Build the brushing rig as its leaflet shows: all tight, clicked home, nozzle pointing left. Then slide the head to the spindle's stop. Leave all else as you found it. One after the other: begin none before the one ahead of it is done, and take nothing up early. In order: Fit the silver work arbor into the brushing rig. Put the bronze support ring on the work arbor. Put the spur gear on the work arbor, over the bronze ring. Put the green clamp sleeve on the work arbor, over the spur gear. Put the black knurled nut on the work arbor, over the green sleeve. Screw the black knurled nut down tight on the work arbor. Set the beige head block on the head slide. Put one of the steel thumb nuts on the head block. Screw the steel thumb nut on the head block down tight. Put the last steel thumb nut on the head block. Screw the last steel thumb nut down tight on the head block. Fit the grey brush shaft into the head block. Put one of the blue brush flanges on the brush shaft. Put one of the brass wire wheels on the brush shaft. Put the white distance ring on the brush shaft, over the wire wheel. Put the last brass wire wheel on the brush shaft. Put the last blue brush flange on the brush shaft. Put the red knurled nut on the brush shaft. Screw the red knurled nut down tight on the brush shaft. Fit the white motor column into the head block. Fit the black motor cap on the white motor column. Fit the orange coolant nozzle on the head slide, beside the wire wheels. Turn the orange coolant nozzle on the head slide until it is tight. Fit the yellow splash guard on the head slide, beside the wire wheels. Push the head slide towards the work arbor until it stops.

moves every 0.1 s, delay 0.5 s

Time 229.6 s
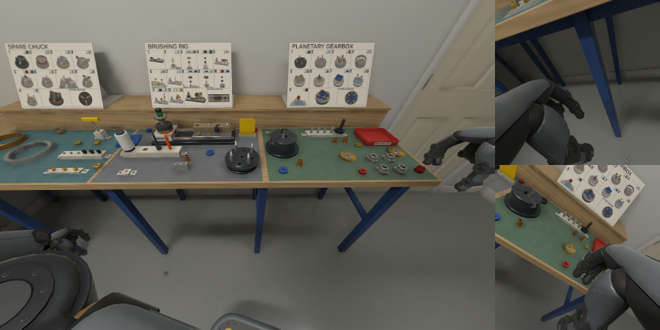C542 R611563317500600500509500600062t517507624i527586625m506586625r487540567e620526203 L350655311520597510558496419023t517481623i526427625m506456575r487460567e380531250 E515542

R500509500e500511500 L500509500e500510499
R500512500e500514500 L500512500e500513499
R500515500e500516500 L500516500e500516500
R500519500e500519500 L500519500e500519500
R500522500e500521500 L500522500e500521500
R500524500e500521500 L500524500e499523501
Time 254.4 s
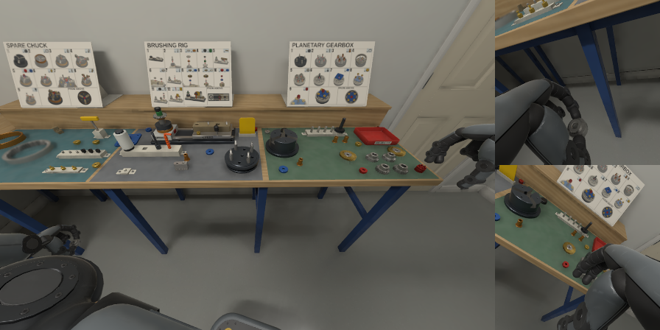C542 R611562317500600500509500600062t517507624i527586625m506586625r487540567e620526203 L350648310520597510557496418012t518474608i526436609m506455563r486458556e383524251 E515542

R500490500e500485499 L500490500e499488504
R500494501e500492500 L500495500e499494502
hold
R500499500
hold
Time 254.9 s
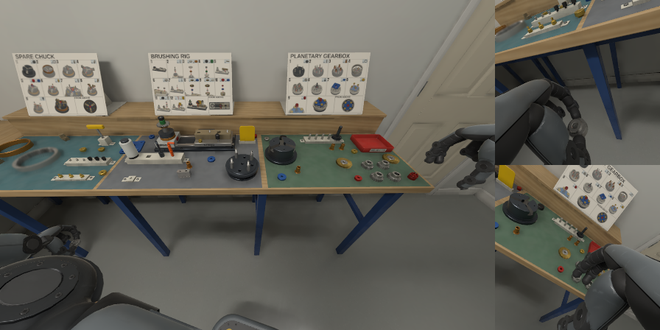C542 R611562316500600500509500600062t517507624i527586625m506586625r487540567e620527203 L350648310520597510557496418012t518474608i526436609m506455563r486458556e383525251 E515542

hold
hold
Le500501496
Le499503490
Le499505487
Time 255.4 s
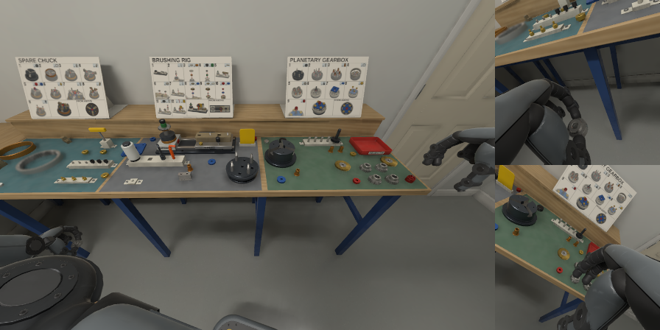C542 R611563317500600500509500600062t517507624i527586625m506586625r487540567e620526203 L350650310521597510557496418012t518474608i526436609m506455563r486458556e382525252 E515542

Le499505488
hold
Le499504492
hold
hold
Le500502496
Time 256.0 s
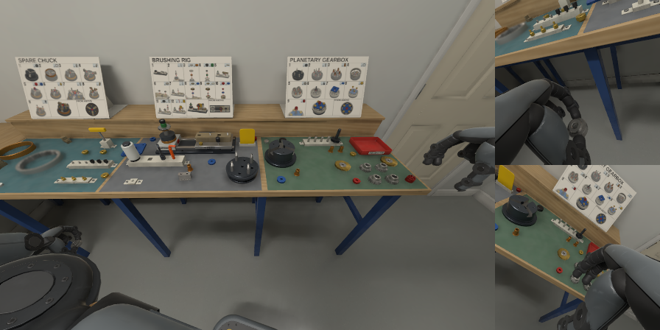C542 R611563317500600500509500600062t517507624i527586625m506586625r487540567e620526203 L350649310520597510557496418012t518474608i526436609m506455563r486458556e382526249 E515542

hold
L500496503500502500500
L498487507500506500500
L496476513500510500500
L494467518500514500500e502499488
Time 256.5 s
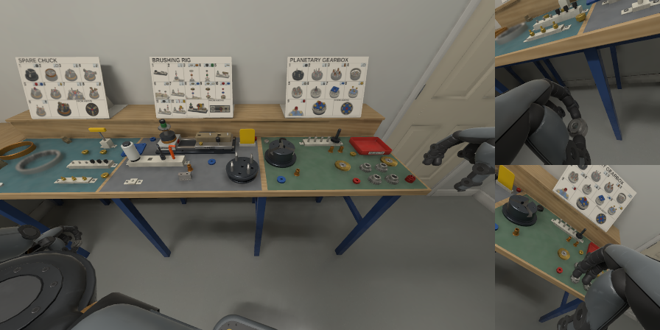C542 R611563317500600500509500600062t517507624i527586625m506586625r487540567e620526203 L350650310520597510557496418012t518474608i526436609m506455563r486458556e382528246 E515542

L494463521500516500500
L494462522500517500500
L493461523500517500500
L493461523500517499500
L494462522500517499500
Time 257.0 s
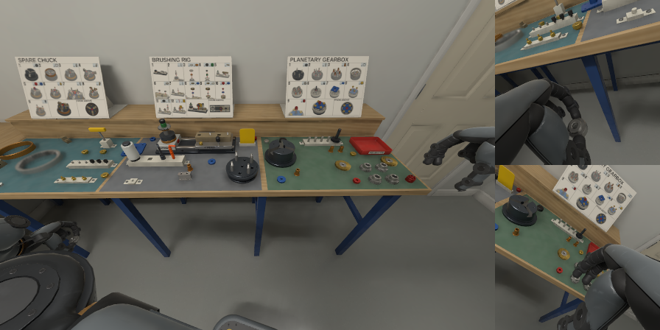C542 R611563317500600500509500600062t517507624i527586625m506586625r487540567e620526203 L349644313521597508550496414012t518474608i526436609m506455563r486458556e382528242 E515542

L497463522500517500500
L501465523500517500500
L509468525501516501500
L518472526501513503500
L528479524502507506500
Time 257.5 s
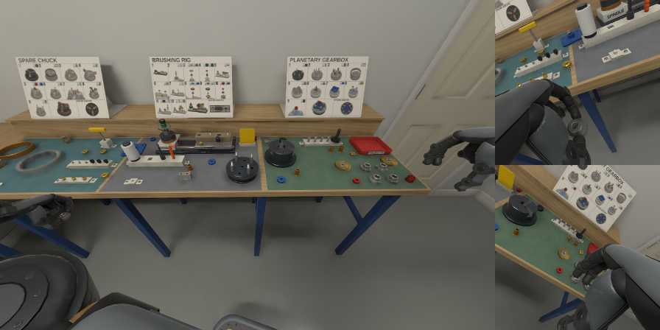C542 R611563317500600500509500600062t517507624i527586625m506586625r487540567e620526203 L346626323522598502525496403012t518474608i526436609m506455563r486458556e382530239 E515542

L537485524502503508500
L543490522503501509500
L545494521503501508500
L545496520503501507500
L545496520502501508500
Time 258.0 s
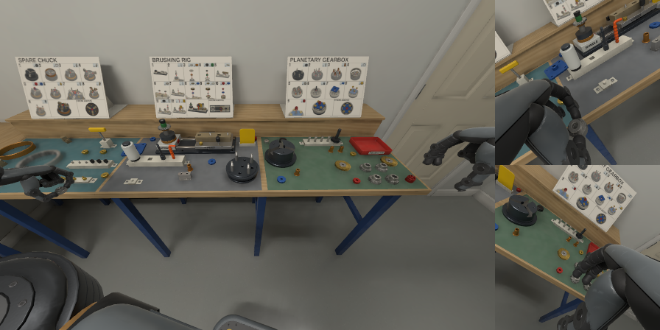C542 R611563317500600500509500600062t517507624i527586625m506586625r487540567e620526203 L349606337520598495492497400012t518474608i526436609m506455563r486458556e381531245 E515542

L544496520502501508500
L545496521503501507500
L546496521503501507500
L546496520503501508500
L545496520503501508500
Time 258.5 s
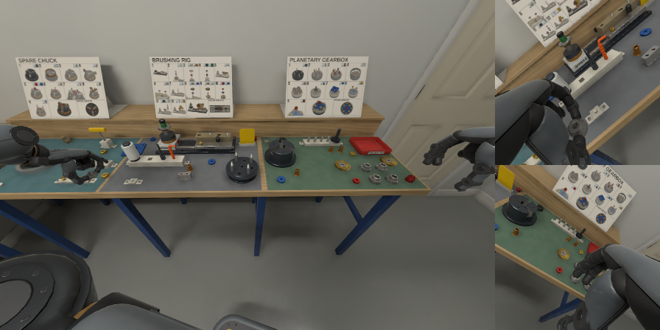C542 R611563317500600500509500600062t517507624i527586625m506586625r487540567e620526203 L370601350505600499489500401012t518474608i526436609m506455563r486458556e383525244 E515542

L544496521503501507500
L544496521503501507500
L544497520503502508500
L545498519503502508500
L546499518503501508500
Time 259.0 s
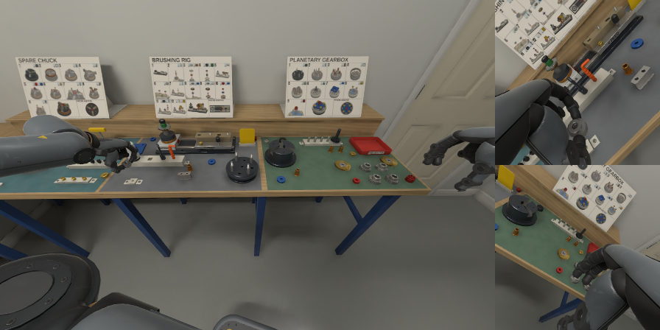C542 R611563317500600500509500600062t517507624i527586625m506586625r487540567e620526203 L392600360492600503487501401012t518474608i526436609m506455563r486458556e384521251 E515542

L545500515504502508500
L541501512504504509500
L532502508506507510500
L524503505508510511500t501490497
L521504502508512512500
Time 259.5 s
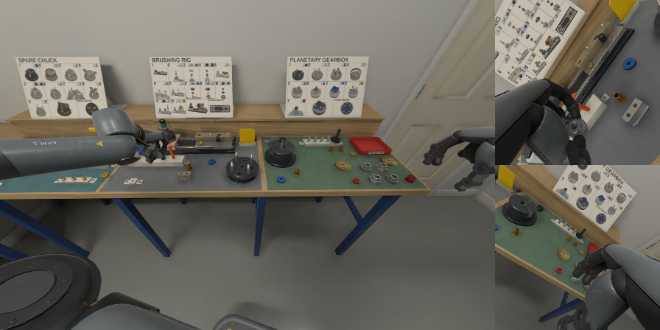C542 R611563317500600500509500600062t517507624i527586625m506586625r487540567e620526203 L418598372476597508483504402012t518474608i526436609m506455563r486458556e383527267 E515542

L521504502508513512500
L521504502509512512500
L521504502509512512500
L520505501508512511500e505508511
L520506501508512511500
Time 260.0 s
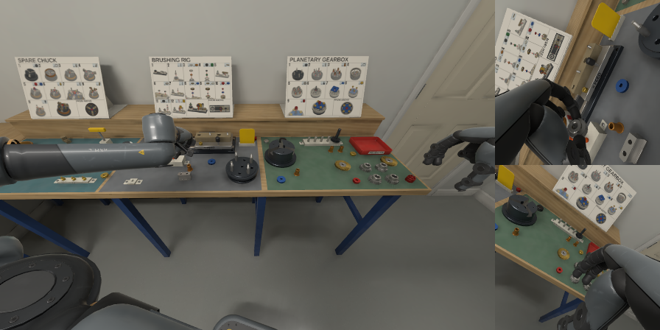C542 R611563317500600500509500600062t517507624i527586625m506586625r487540567e620526203 L436598378461590520472510404012t517474608i526436609m506455563r486458556e385536282 E515542

L520505501508512511500
L518506500507511511500
L515504500506510509500
L511503500505507506500
L505502500503503503500
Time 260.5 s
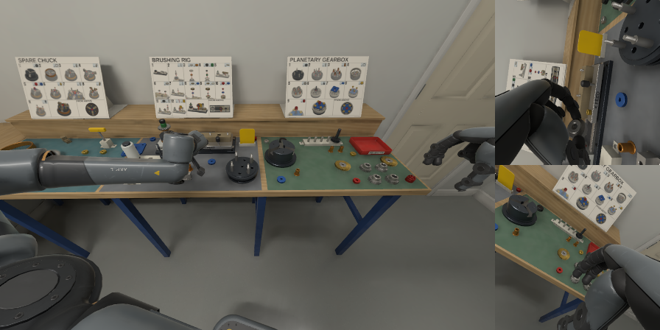C542 R611563317500600500509500600062t517507624i527586625m506586625r487540567e620526203 L448600380450575543449515415012t517474608i526436609m506455563r486458556e387542289 E515542

hold
L500500500
hold
L500502500501500501500
L500511500506500505500
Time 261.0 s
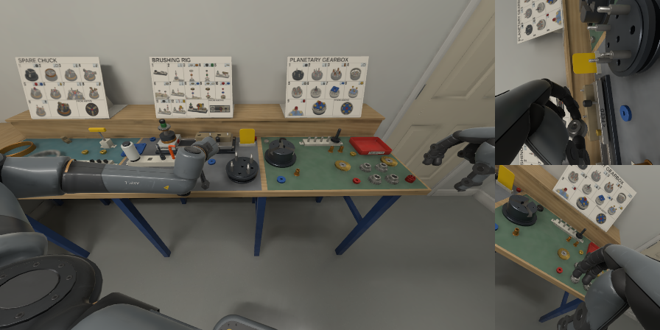C542 R611563317500600500509500600062t517507624i527586625m506586625r487540567e620526203 L456602381448559562431514429012t517474608i526436609m506455563r486458556e390547293 E515542

L501520499510500509500
L501525499512500511500
L501526499513500511500
L501525499514500511500e513524513
L501524499513500511500e514524512
L501522500511500509500
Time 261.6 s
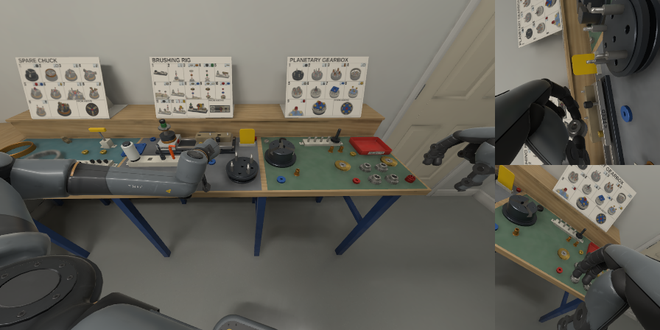C542 R611563317500600500509500600062t517507624i527586625m506586625r487540567e620526203 L457604381446554564431514430012t517474608i525436609m506455563r486458556e390549295 E515542

L500522499507500506500
L500519500504500503500
L499517501
L500515501
L500513500
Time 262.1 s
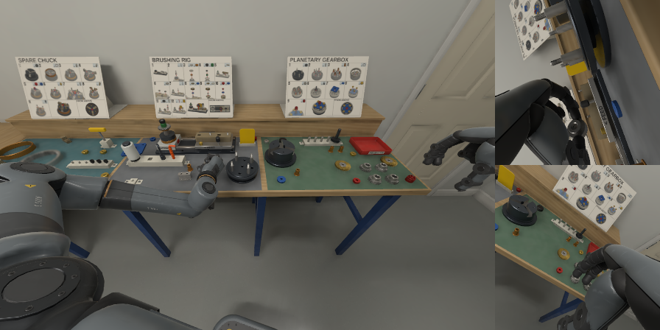C542 R611563317500600500509500600062t517507624i527586625m506586625r487540567e620526203 L457616381438526574427516433012t517474608i526436609m506455563r486458556e396563301 E515542

L500508500
hold
hold
L500501500
L500503500
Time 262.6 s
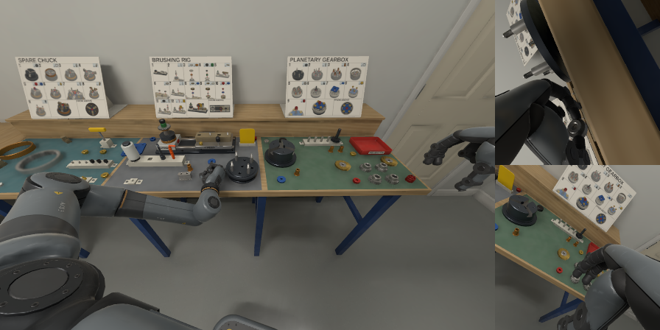C542 R611563317500600500509500600062t517507624i527586625m506586625r487540567e620526203 L457625381437516576426517434012t517474608i526436609m506455563r486458556e400571303 E515542

L500505500
L499505500
L499503500
hold
hold
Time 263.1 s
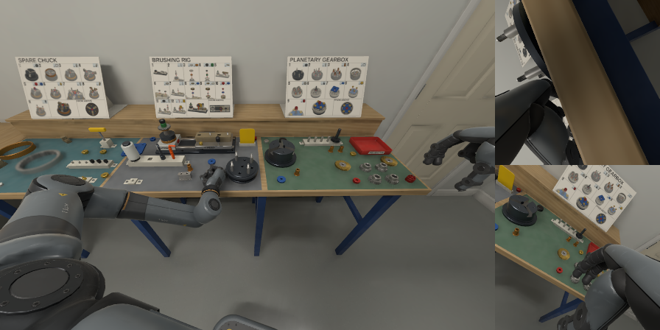C542 R611563317500600500509500600062t517507624i527586625m506586625r487540567e620526203 L457629381437517576426517435012t517474608i526436609m506455563r486458556e401572303 E515542

L500500500500500501500t502492497i499509495
Lt501497499i500503498
L500499500t500501500i500499500
hold
Lt500502500
Lt500502500i500499500
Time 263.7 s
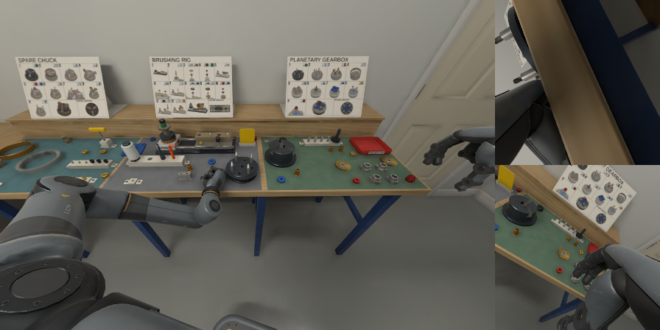C542 R611563317500600500509500600062t517507624i527586625m506586625r487540567e620526203 L457630381437517576426517435012t517474608i526436609m506455563r486458556e401573303 E515542

Lt500506501i501495500m500500501r500500501
L500499500t500508500i501491499m500501505r500501505
L500494500t501505499i501493499m500500506r500503506
L500489500t500500499i500498500m500500506r500502507
L500484500t500499499i500499500m500500506r500501505e496489500
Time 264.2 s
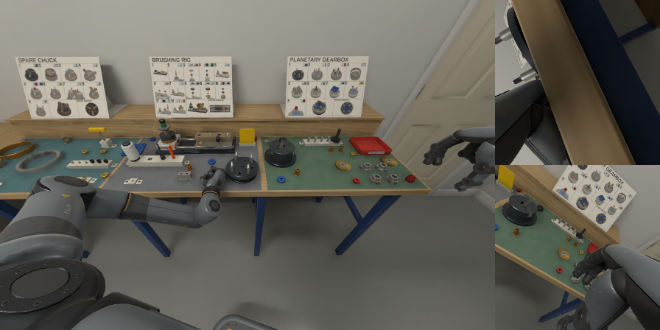C542 R611563317500600500509500600062t517507624i527586625m506586625r487540567e620526203 L457630381437516576426516435014t517475608i526434609m506455563r486458556e401573303 E515542

L500481499500500499500m500501505r500500504e495486500
L499478498499500499500
L499478497498500498500m500500502
L499482498493500494500
L498489498488500490500r500500501
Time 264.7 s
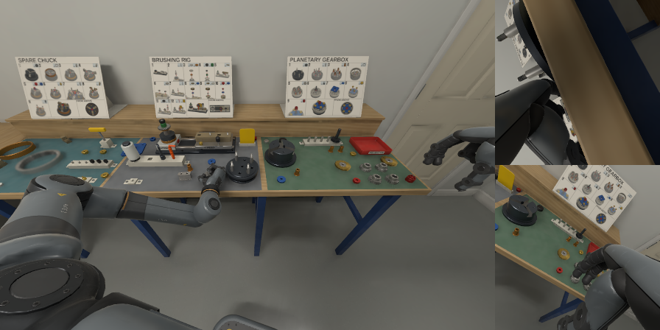C542 R611563317500600500509500600062t517507624i527586625m506586625r487540567e620526203 L457627381437516576426516434024t517482608i526427609m506455570r487460563e400572303 E515542

L498492498486500488500
L498493498486499488500
L499493498486499488500
L499493498486500487500
L498493497486500487500
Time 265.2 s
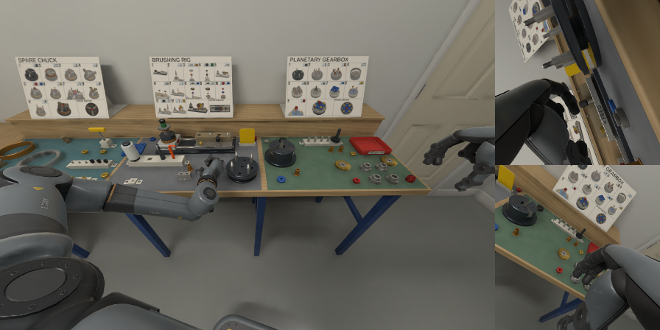C542 R611563317500600500509500600062t517507624i527586625m506586625r487540567e620526203 L456617381438526574427516433024t517482607i526426609m506456575r487460566e396564301 E515542

L497494497485500487500
L497494498485500488500
L497495499486500488500
L498495499486500487500
L498496499486500487500
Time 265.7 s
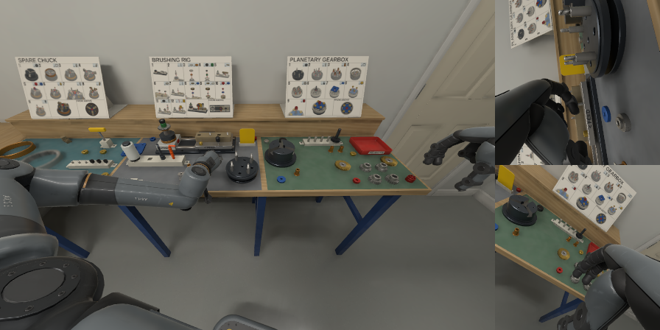C542 R611563317500600500509500600062t517507624i527586625m506586625r487540567e620526203 L456615379447558562431514429024t517482607i526426609m506456575r487460567e391554295 E515542

L497496499486500488500
L496498500485499488500
L497499500485499488500
L498499500485500488500
L498500501485500488500
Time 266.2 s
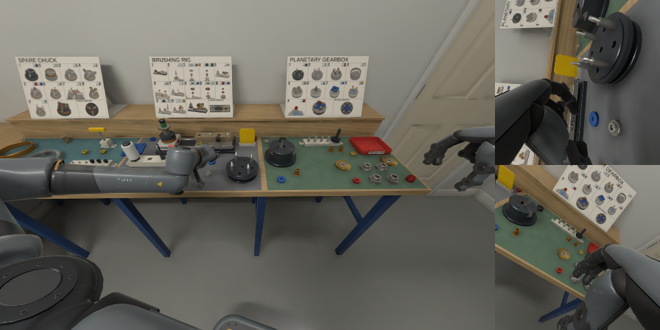C542 R611563317500600500509500600062t517507624i527586625m506586625r487540567e620526203 L455613377464583543434510425024t517482607i526426609m506456575r487460567e387545290 E515542

L498500501486499487500
L497500501486499487500
L497500501485500488500
L498501501485500488500e506497509
L499501501485500487500
